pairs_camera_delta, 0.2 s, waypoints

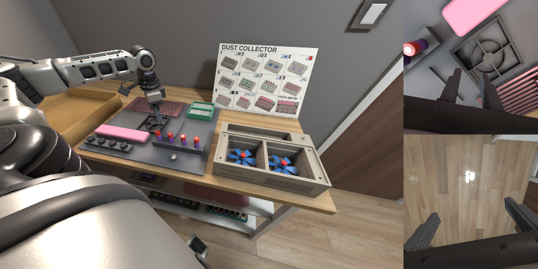R 598 159 29, 0 72 70, -4 -69 72, 110. L -177 -77 555, 0 72 69, -46 -62 64, 32. Base. Head 37 44. Camera 1225, 0 -72 -69

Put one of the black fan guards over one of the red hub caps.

R: position x=+0 y=+0 z=+0 | L: position x=-30 y=+4 z=+23 rotation rx=+0.1 ry=-2.3 rz=-2.4
